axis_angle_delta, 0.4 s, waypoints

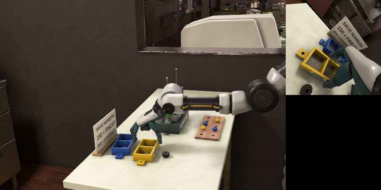R 639 -213 814, 0 -14 -99, 100 -2 0, 88, tips 15 -4 124, 24 98 126, 6 98 126, -10 41 66, -22 39 59. Base. Camera 340 911 1375, 25 -92 -31, -97 -25 -5

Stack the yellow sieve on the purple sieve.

position: 0.0 0.0 -2.9; rotation: 0.07 -0.87 -0.49 0.1; gripper: 5.7; thumb: 0.1 1.6 0.1; index: -0.1 -0.9 0.1; middle: 0.0 -0.9 0.0; ring: 0.0 0.0 -0.2; little: 0.1 0.0 -0.2
base: 0.0 0.0 0.0
